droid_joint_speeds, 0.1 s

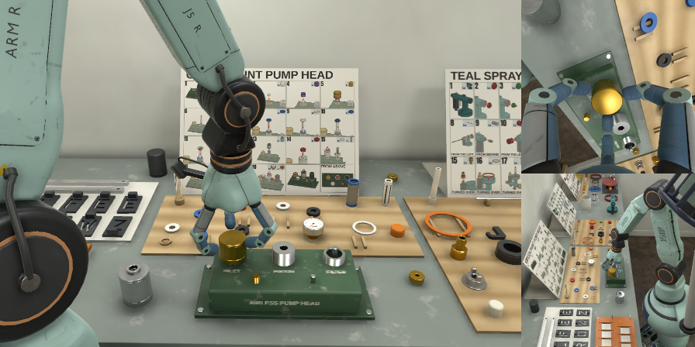R joints 39 6 140 25 26 -11, 253 -181 82, 13 3 -99, 64 -77 6, 49, tips 0 -36 139, 26 15 133, -28 15 134. Torso joints 280. Base. Camera -334 -246 501, 89 3 -45, 3 -100 0

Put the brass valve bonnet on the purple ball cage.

[-0.22, 0.02, -0.14, -0.77, 0.21, 0.88, 0.67, 0.000, 0.000, 0.000, 0.000, 0.000, 0.000, 0.000, 0.000, 0.000, 0.000, 0.000, 0.000, 0.00]
